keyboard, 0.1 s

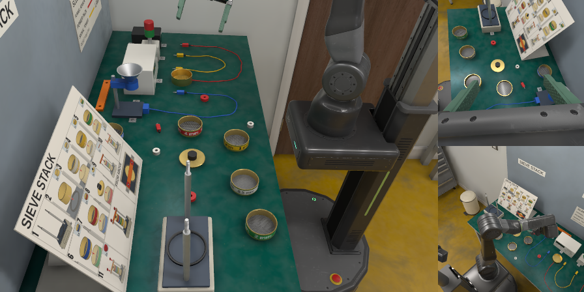R -23 450 990, -23 73 -64, -97 -19 13, 110. Base. Camera 1602, 4 68 73, 100 -6 0

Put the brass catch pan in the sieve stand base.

> a1 f8 w6 e3 x13
